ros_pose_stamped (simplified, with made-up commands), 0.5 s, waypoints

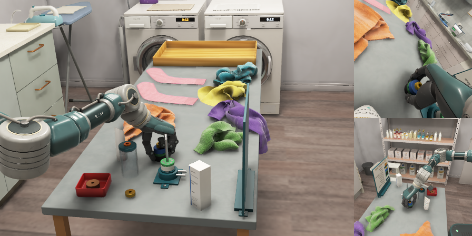R 585 1 16, 0 0 -100, 85 53 0, 25, tips 15 26 124, 24 66 125, 7 67 125, -10 40 61, -20 39 55. Base. Camera 654 -1123 629, -1 91 -41, 100 -1 -5
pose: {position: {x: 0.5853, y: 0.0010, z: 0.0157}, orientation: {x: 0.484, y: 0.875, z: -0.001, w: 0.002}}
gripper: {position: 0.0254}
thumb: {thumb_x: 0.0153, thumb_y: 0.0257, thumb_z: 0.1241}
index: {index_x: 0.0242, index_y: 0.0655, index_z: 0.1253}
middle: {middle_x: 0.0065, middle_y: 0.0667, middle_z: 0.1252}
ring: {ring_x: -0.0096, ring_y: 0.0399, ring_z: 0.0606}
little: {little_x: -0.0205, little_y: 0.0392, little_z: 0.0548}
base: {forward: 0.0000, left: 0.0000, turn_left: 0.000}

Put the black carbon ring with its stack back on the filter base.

pose: {position: {x: 0.5850, y: 0.0015, z: 0.0465}, orientation: {x: 0.484, y: 0.875, z: -0.001, w: 0.002}}
gripper: {position: 0.0108}
thumb: {thumb_x: 0.0169, thumb_y: 0.0414, thumb_z: 0.1203}
index: {index_x: 0.0225, index_y: 0.0576, index_z: 0.1232}
middle: {middle_x: 0.0062, middle_y: 0.0598, middle_z: 0.1229}
ring: {ring_x: -0.0100, ring_y: 0.0411, ring_z: 0.0569}
little: {little_x: -0.0208, little_y: 0.0398, little_z: 0.0520}
